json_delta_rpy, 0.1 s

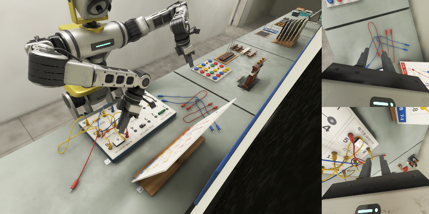R 407 -151 941, 8 -56 -83, 88 -34 32, 25. L 379 329 1060, 24 41 -88, 86 -50 0, 37. Base. Camera 779 -411 1470, -44 60 -67, 74 66 11

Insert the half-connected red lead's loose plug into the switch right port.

{"right": {"position": {"x": 1.8, "y": -14.6, "z": 1.3}, "rotation": {"roll": 1.1, "pitch": -4.9, "yaw": -4.5}}}
